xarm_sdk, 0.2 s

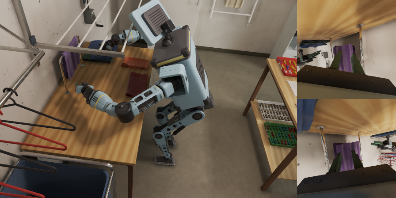R 690 -239 908, 59 75 -31, -80 60 -7, 31. L 703 154 899, 64 -70 -31, 77 56 32, 31. Base. Camera 122 1364 1994, 5 -73 -69, -99 -13 6
right.set_servo_cartesian([689.8, -238.7, 907.9, -167.2, 71.4, -114.8])
right.set_gripper_position(236)
left.set_servo_cartesian([702.8, 154.1, 898.7, 134.7, 63.6, 83.8])
left.set_gripper_position(237)
base.move(0.0, 0.0, 0.0)

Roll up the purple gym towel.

right.set_servo_cartesian([700.1, -247.8, 908.8, -172.9, 72.3, -124.7])
left.set_servo_cartesian([708.9, 154.5, 899.4, 146.0, 69.8, 99.8])
base.move(-0.2, -0.2, 0.0)
